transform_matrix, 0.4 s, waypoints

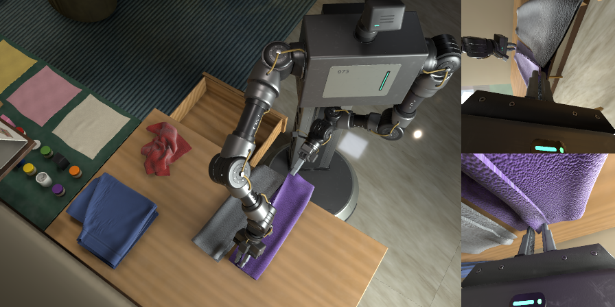R 573 -398 826, 50 -37 -78, 68 73 8, 15. L 220 -169 839, 72 -58 -38, -30 24 -93, 3. Base. Camera 965 -400 2482, -46 -1 -89, 2 100 -3
right matrix: -0.542 0.676 0.498 0.573 0.571 0.732 -0.372 -0.398 -0.616 0.083 -0.783 0.826; gripper: 0.015
left matrix: -0.623 -0.296 0.724 0.220 -0.782 0.239 -0.576 -0.169 -0.003 -0.925 -0.380 0.839; gripper: 0.003
base: 0.000 0.000 0.000

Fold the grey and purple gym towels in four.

right matrix: -0.550 0.673 0.495 0.569 0.562 0.736 -0.377 -0.404 -0.618 0.071 -0.783 0.839; gripper: 0.027
left matrix: -0.626 -0.295 0.722 0.221 -0.780 0.234 -0.581 -0.169 0.003 -0.927 -0.376 0.839; gripper: 0.000
